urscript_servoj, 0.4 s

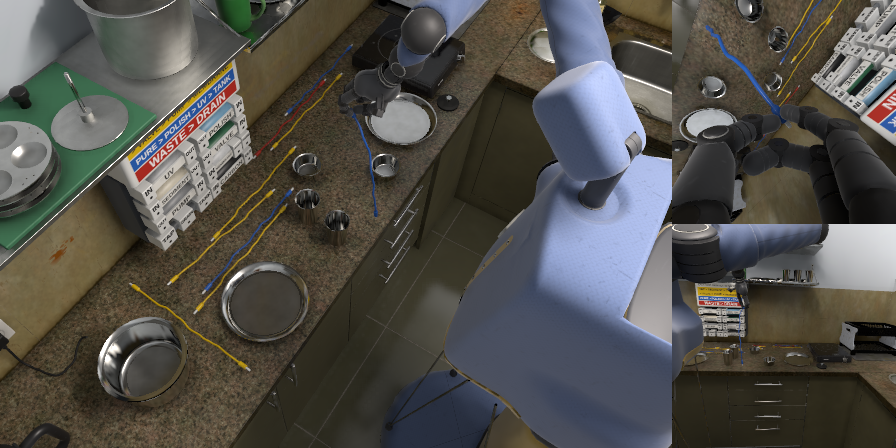R joints 124 50 -111 140 -78 -14 147, 648 -248 436, 52 -4 -85, 74 52 43, 0, tips 0 -16 171, 15 4 173, -15 -26 119. Torso joints 859. Base. Camera 105 672 1502, 30 -47 -83, -84 -54 0
servoj([2.1708, 0.8696, -1.9420, 2.4486, -1.3696, -0.2386, 2.5743])
rq_move(255)
set_thumb([0.000, -0.016, 0.171])
set_index([0.015, 0.004, 0.173])
set_middle([-0.015, -0.026, 0.119])
set_torso([0.859])
set_base([0.000, 0.000, 0.0000])

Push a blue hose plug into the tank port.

servoj([2.1719, 0.8688, -1.9413, 2.4498, -1.3702, -0.2372, 2.5762])
set_thumb([0.000, -0.008, 0.168])
set_index([0.015, -0.006, 0.169])
